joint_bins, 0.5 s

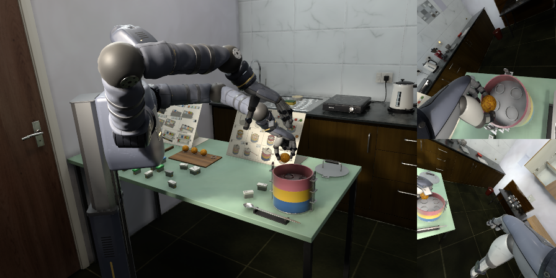R joints -6 130 26 121 105 -56 50, 463 -270 463, 0 0 -100, 100 0 0, 96, tips 15 -12 123, 21 106 124, 4 106 125, -13 107 122, -28 104 102. L joints 85 23 -93 92 49 -77 80, 613 53 215, -1 1 -100, -100 -10 1, 21, tips 14 -21 124, 15 -72 125, 6 -44 68, -10 -41 61, -22 -40 55. Torso joints 767. Base. Camera 246 -1203 764, 5 94 -33, 100 -7 -7

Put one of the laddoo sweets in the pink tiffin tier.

128 128 128 128 128 128 129 255 128 128 128 128 128 128 128 128 128 128 128 128 128 128 128 117 91 129 80 122 144 113 17 128 128 128 128 128 128 128 128 128 128 128 128 128 128 128 128 128 128 128
